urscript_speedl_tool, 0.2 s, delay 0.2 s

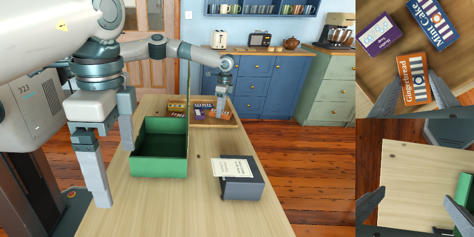R -110 261 267, 0 100 0, 5 0 100, 128. L 224 473 888, 0 100 1, 43 -1 90, 58. Base. Camera 497, 0 50 87, 100 -1 0

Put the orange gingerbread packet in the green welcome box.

speedl(in_tool([0.000, 0.000, 0.000, 0.00, 0.00, 0.00]), a=5) # right
rq_move(0) # right
speedl(in_tool([0.002, 0.000, -0.099, 0.00, 0.00, 0.00]), a=5) # left
rq_move(143) # left
set_base([0.000, 0.000, 0.00])
